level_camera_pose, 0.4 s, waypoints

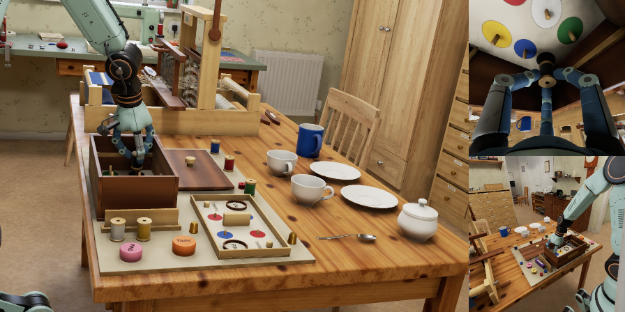R -191 450 1289, 13 95 29, -39 -22 89, 24, tips 0 -20 146, 19 10 146, -17 9 145. Base. Camera 524, 4 31 95, 99 -12 0
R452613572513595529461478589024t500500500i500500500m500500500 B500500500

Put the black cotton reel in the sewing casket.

R452615572513595529461478589009t500509496i489491494m508494496
